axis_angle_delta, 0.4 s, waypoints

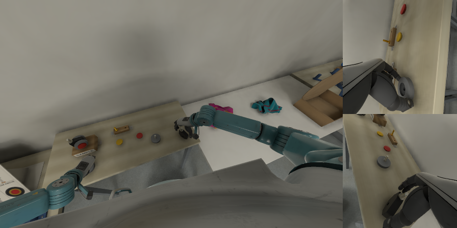R 381 -157 58, -13 -5 -99, 77 62 -13, 80, tips 15 -1 124, 22 94 126, 4 94 126. L 325 367 17, 18 45 -88, -93 37 0, 34, tips 15 -12 124, 15 -77 125, 6 -45 64. Base. Camera 98 -17 651, 58 -14 -80, -23 -97 0

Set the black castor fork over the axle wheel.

right position: -0.8 1.1 -0.7; rotation: -0.77 -0.62 0.12 30.2; gripper: 8.0; thumb: 0.0 0.0 0.0; index: 0.0 -0.1 0.0; middle: 0.0 0.0 0.0
left position: 0.0 0.0 0.0; rotation: 0.79 -0.40 0.46 0.1; gripper: 1.9; thumb: 0.1 -1.9 -0.2; index: 0.2 1.7 -0.3; middle: 0.0 0.0 0.0
base: 0.0 0.1 0.0
